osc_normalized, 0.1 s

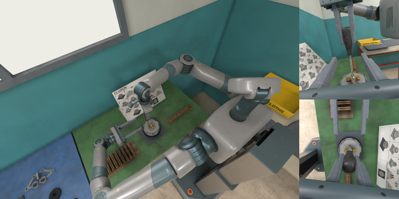R 423 269 275, 0 0 -100, 98 -20 0, 29. L 430 348 231, -5 -100 -3, -100 5 0, 70. Base. Camera -1 473 1065, 53 -30 -80, -57 -82 -8

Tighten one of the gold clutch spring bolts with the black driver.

[0.005, 0.003, 0.000, -0.001, -0.004, -0.334, 0.99, 0.000, 0.000, 0.000, 0.000, 0.000, 0.000, -0.10, 0.000, 0.000, 0.000]
